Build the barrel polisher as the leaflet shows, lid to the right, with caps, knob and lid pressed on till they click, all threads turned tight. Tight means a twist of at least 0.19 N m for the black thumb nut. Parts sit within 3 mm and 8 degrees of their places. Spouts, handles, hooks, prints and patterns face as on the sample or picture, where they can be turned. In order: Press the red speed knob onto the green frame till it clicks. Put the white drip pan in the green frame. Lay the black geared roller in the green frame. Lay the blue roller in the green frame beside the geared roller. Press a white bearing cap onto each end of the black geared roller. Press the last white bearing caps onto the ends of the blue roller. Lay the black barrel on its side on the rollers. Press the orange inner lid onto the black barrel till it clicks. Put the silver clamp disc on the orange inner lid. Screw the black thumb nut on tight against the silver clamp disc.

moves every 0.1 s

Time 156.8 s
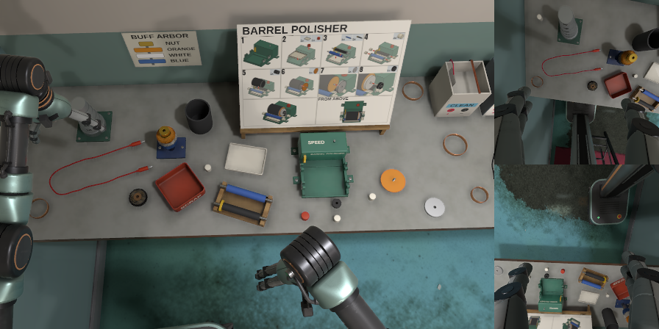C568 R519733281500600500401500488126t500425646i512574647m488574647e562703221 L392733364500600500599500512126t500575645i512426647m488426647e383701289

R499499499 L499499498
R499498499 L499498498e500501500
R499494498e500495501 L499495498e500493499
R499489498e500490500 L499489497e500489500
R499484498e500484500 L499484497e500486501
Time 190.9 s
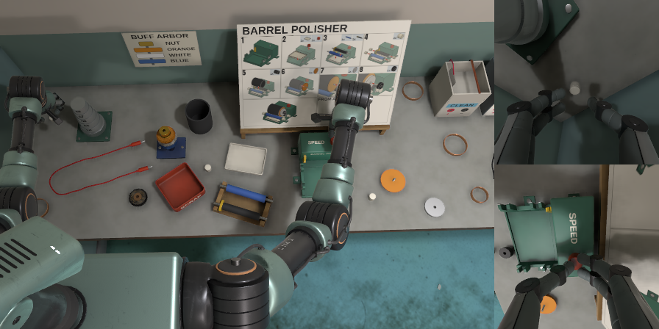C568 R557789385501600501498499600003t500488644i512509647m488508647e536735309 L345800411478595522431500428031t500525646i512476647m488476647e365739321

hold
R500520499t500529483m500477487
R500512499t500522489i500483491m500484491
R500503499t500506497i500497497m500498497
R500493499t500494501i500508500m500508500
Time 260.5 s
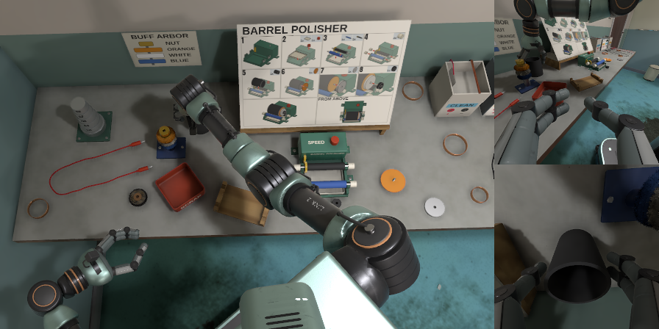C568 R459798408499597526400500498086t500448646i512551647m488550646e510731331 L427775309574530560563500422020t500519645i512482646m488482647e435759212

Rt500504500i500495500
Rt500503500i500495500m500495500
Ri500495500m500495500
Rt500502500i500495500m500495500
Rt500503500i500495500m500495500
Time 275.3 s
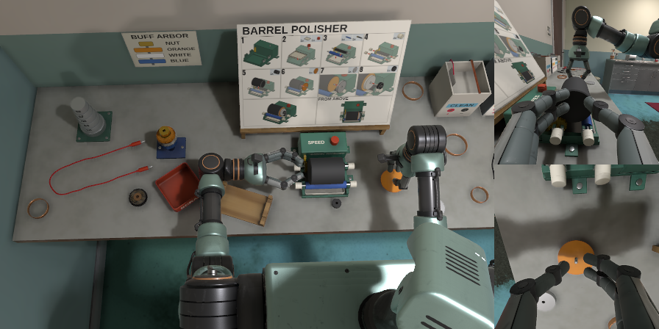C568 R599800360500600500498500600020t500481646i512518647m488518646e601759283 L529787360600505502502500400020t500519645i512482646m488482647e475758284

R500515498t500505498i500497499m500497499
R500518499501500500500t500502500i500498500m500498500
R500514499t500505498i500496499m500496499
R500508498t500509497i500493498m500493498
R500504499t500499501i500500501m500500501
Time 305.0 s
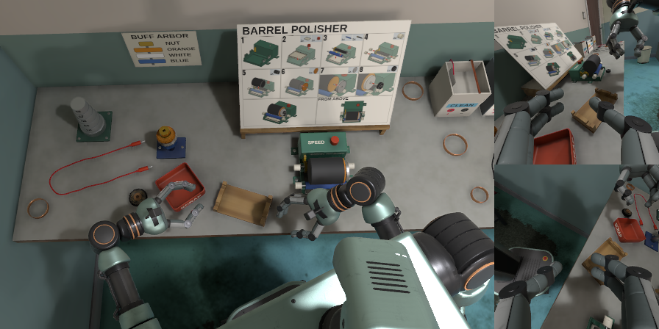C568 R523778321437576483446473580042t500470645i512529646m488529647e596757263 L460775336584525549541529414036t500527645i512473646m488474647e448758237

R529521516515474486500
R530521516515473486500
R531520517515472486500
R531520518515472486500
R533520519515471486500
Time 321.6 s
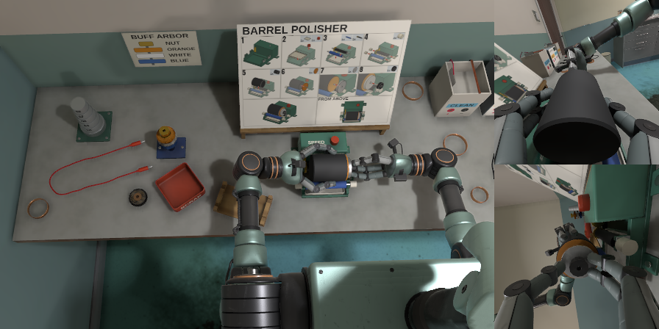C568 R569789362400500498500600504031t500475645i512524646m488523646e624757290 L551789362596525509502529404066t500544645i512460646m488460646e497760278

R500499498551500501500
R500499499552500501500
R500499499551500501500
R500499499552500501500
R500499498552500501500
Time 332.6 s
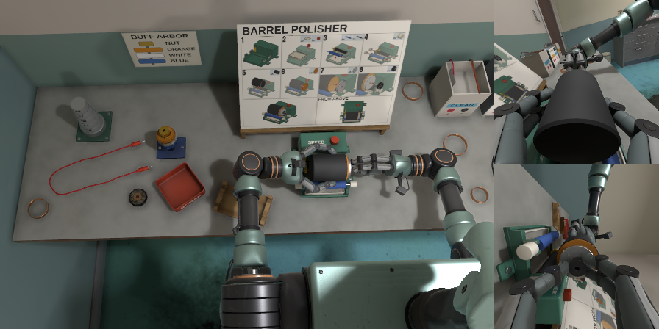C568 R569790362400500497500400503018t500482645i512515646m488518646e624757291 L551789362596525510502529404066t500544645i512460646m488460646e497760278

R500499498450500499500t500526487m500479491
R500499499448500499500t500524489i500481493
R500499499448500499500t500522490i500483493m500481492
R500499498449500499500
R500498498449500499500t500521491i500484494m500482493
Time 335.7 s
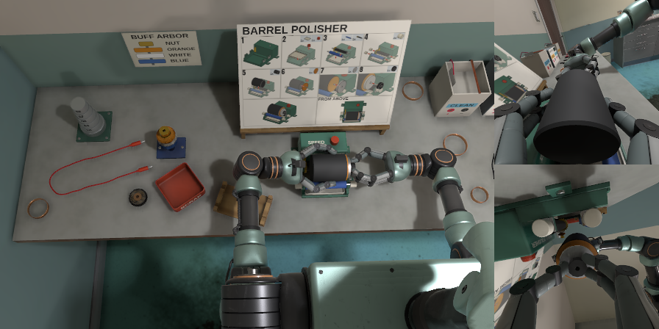C568 R569790362400500498502486401018t500481645i512515646m488518646e624757290 L551789362596525509502529404066t500544645i512460646m488460646e497760278

R500499499510500500500t500498500i500503500m500503500
R500498499527500500500t500497500i500504500m500504500
R500498499543500501500t500497500i500504500m500504500
R500499499549500501500t500497500m500502500
R500499499552500501500t500499500
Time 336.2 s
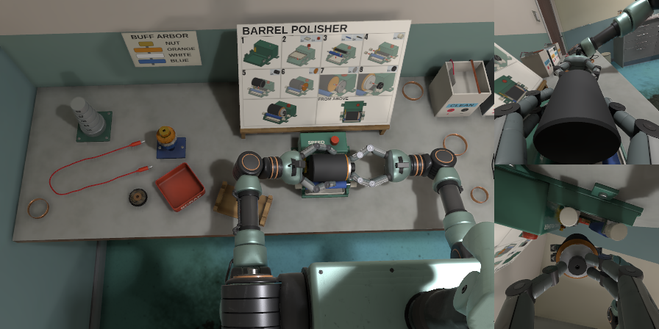C568 R569789362400500498502533406027t500477645i512520647m488522647e624757291 L551789362596525509502529404066t500544645i512460646m488460646e497760278

R500498498552500501500i500503500
R500498498551500501500m500501500
R500499498552500501500t500499500
R500499498551500501500
R500499498552500501500i500501500
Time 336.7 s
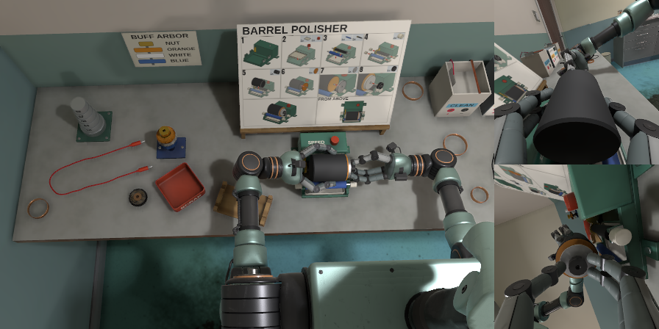C568 R569789362400500498500596473030t500476645i512523647m488523647e624757290 L551789362596525509502529404066t500544645i512460646m488460646e497760278

R500499498552500501500
R500499498551500501500
R500499499552500501500
R499499499551500501500
R499499499552500501500
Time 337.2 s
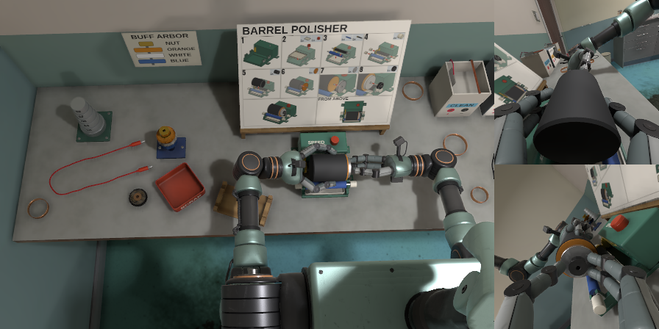C568 R569789362400500498498570572031t500476645i512524647m488524647e624757290 L551789362596525509502529404066t500544645i512460646m488460646e497760278

R500499498551500501500
R500500498551500501500
R500500499551500501500
R500499499552500501500
R500499499552500501500
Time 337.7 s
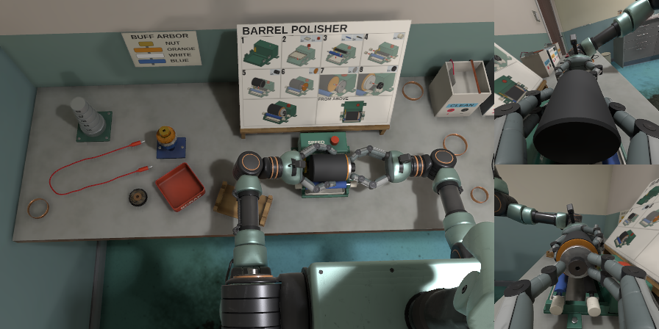C568 R569790362400500498498480598031t500476645i512524647m488524647e624757290 L551789362596525509502529404066t500544645i512460646m488460646e497760278

R500500499551500501500
R500499499551500501500
R500499499551500501500
R500499499551500501500
R500499500551500501500
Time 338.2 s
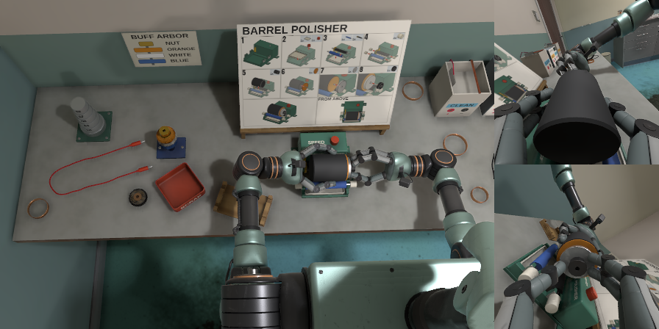C568 R569790362400500498499408540031t500476645i512524647m488524647e624757290 L551789362596525509502529404066t500544645i512460646m488460646e497760278

R499499500552500501500
R499499499551500501500
R500499499552500501500
R500499499552500501500
R500498499552500501500
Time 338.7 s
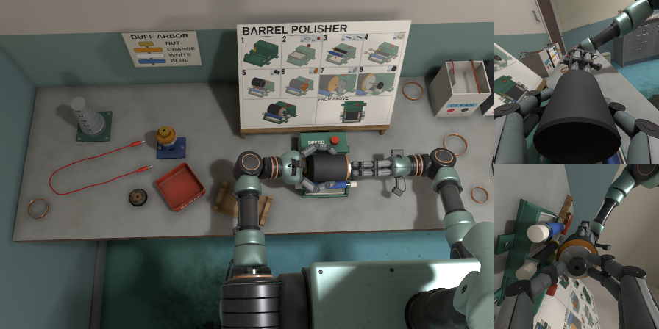C568 R569790362400500498501415447031t500476645i512524647m488524647e624757291 L551789362596525509502529404066t500544645i512460646m488460646e497760278

R500498499548500500500
R500499499530500500500
R500499499511500500500
hold
hold
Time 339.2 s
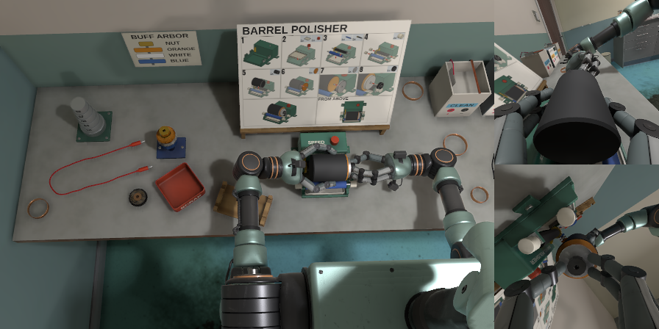C568 R569790362400501498502448415031t500476645i512524647m488524647e624757291 L551789362596525509502529404066t500544645i512460646m488460646e497760278

R499499499498500500500t500504500i500495500m500496500
R499499499497500500500m500495500
R499498499496500500500t500504500i500495500m500495500
R499498499493500500500t500504500i500495500m500495500
R499499499476500500500t500503499i500497499m500498499
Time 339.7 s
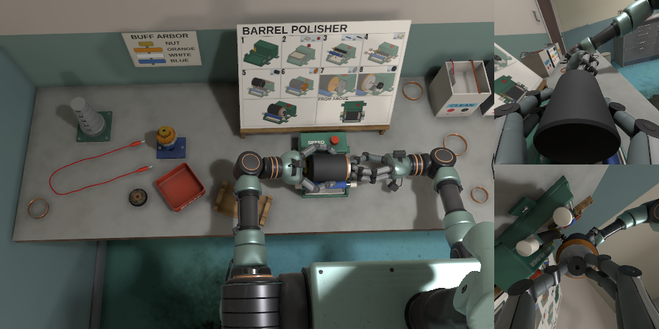C568 R568789362400500498502442419022t500479645i512519647m488518647e623757291 L551789362596525509502529404066t500544645i512460646m488460646e497760278

R500500499458500499500t500514495i500489496m500490496
R500499498451500499500t500524489i500482492m500483493
R500499498450500499500t500525488i500480492m500482493
R500499498449500499500
R500499498449500499500t500522489m500484494
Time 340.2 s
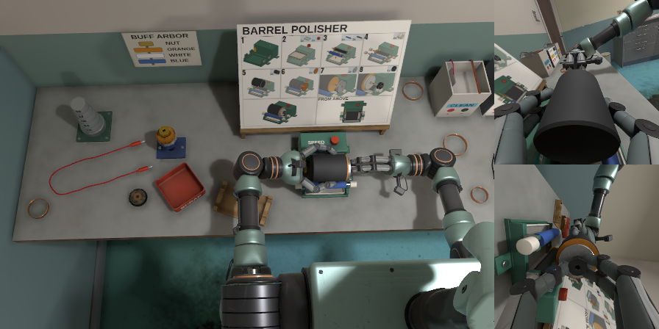C568 R568790362400500497500400493017t500483644i512517646m488515645e623757291 L552789362596525509502529404066t500544645i512460646m488460646e497760278

R500499498449500499500t500521490m500485494
R500499498448500499500t500521491i500481493
R500499498449500499500t500520491m500486495
R500498498449500499500
R500498498449500499500i500482493
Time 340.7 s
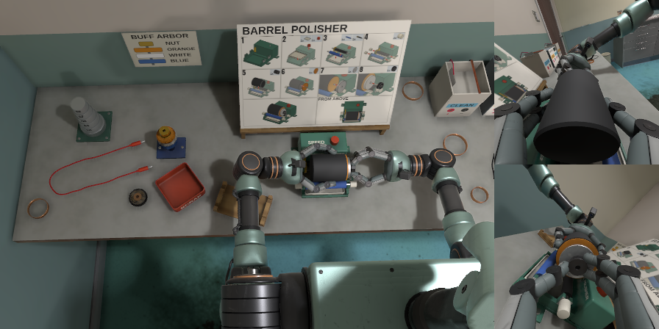C568 R568790362400500497498438578017t500483644i512517646m488515646e623757291 L551789362596525509502529404066t500544645i512460646m488460646e497760278

R500498499449500499500t500519492
R500498499448500499500i500483493m500487495
R500498499448500499500
R500498499449500499500
R500498499449500499500
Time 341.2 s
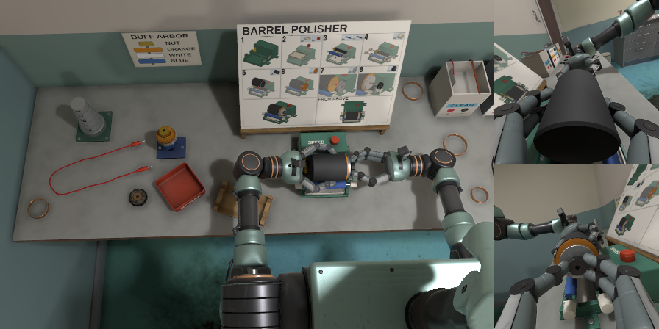C568 R568789362400500498498528596017t500482645i512517646m488515646e623757290 L551789362596525510502529404066t500544645i512460646m488460646e497760278

R500498499448500499500t500518493i500484494m500488496
R500498500448500499500
R500498500449500499500
R500498500448500499500
R500499500448500499500t500516493i500485495m500489496
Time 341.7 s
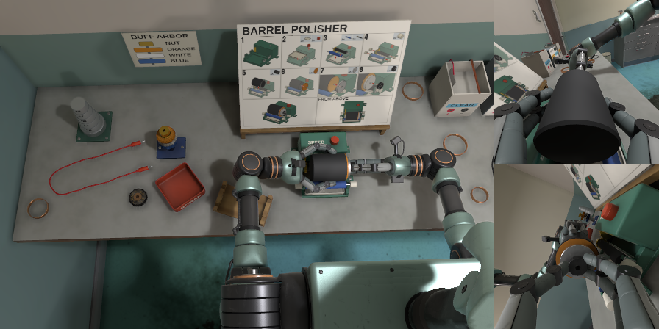C568 R568789362400500498499595530017t500482645i512517646m488516646e623757290 L551789362596525510502529404066t500544645i512460646m488460646e497760278

R500499500449500499500
R500499500448500499500t500515494i500486495m500490496
R500499500448500499500t500514494
R500499500449500499500
R500499499449500499500t500513495
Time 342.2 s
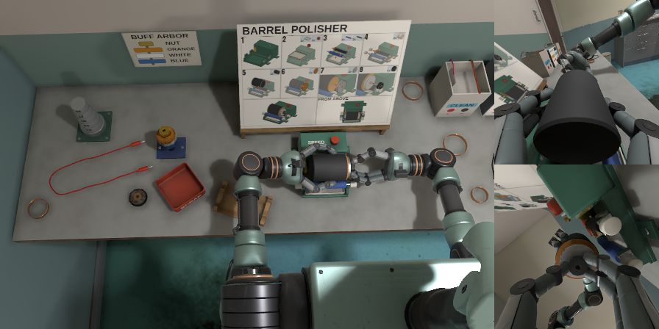C568 R568789362400500498501579439017t500483645i512518647m488516646e623757290 L551789362596525510502529404066t500544645i512460646m488460646e497760278

R500499499449500499500
R500499499448500499500
R500500499449500499500
R500500499452500499500
R500499499470500499500
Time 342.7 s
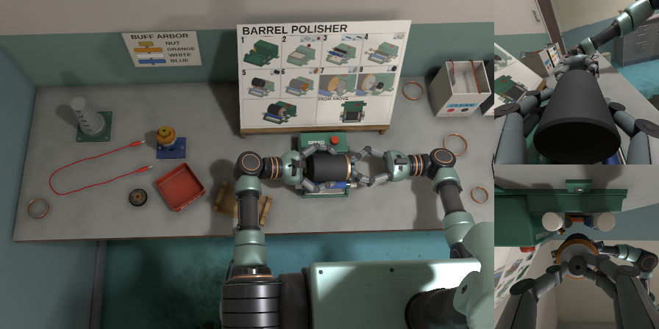C568 R568789362400500498502497400018t500482645i512518647m488516646e623757290 L551789362596525509502529404066t500544645i512460646m488460646e497760278

Rm500491497
R500499499498500500500
hold
hold
R500499498499500500500t500510496i500490496m500493498
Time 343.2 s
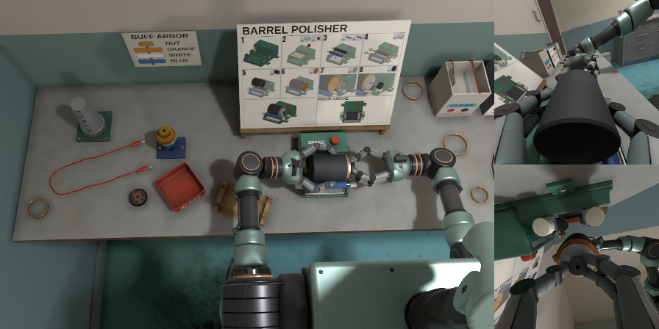C568 R568789363400500498502487401018t500482645i512518647m488516646e623757291 L551789362596525509502529404066t500544645i512460646m488460646e497760278

Rt500503499i500497499m500498499
R500499499502500500500t500499500i500501500m500501500
R500499499510500500500t500498500i500502500m500502500
R500499499527500500500t500497500i500503500m500503500
R500499498543500501500t500496500i500504500m500505500
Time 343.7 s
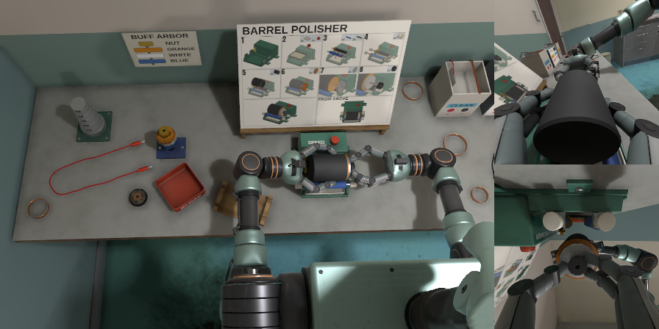C568 R568789362400500498502514401024t500479645i512521647m488518646e623757290 L551789362596525509502529404066t500544645i512460646m488460646e497760278

R500498498549500501500i500504500m500506500
R500498499552500501500t500497500
R500499499552500501500
R499499499552500501500
R499498498551500501500
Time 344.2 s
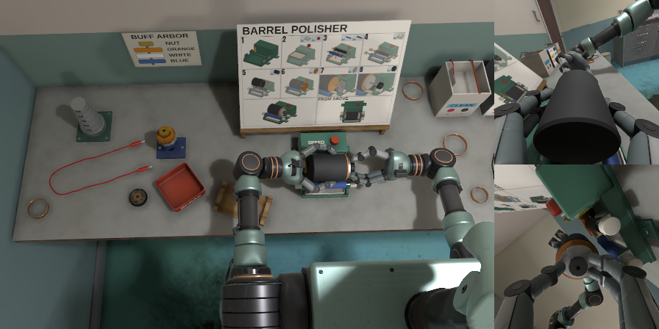C568 R568789362400500498501589455031t500475645i512524647m488523646e623757291 L551789362596525509502529404066t500544645i512460646m488460646e497760278

R500498498553500501500
R500499498553500501500
R500499498552500501500
R500499498551500501500
R500499498551500501500
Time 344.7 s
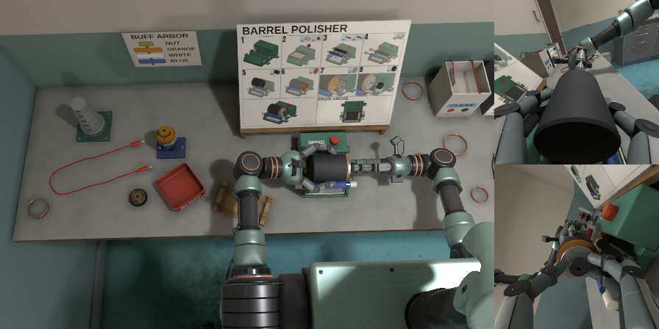C568 R568789362400500498499592540032t500475645i512524647m488523646e623757290 L551789362596525509502529404066t500544645i512460646m488460646e497760278

R500499499551500501500
R500499499552500501500
R500500499551500501500
R500500498552500501500
R500499498552500501500
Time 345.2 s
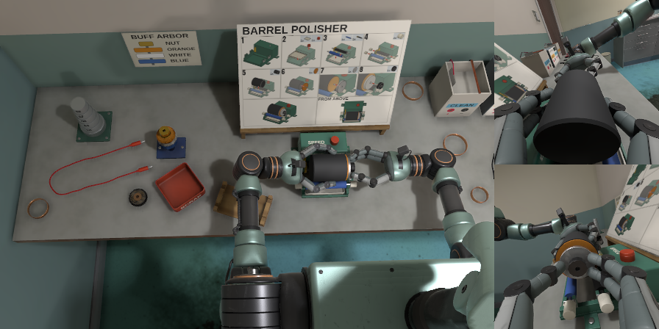C568 R568789362400500498498510599032t500475645i512524647m488523646e623757290 L551789362596525509502529404066t500544645i512460646m488460646e497760278

R500499499552500501500
R499500499552500501500
R499500499552500501500
R499499499551500501500
R500499499552500501500
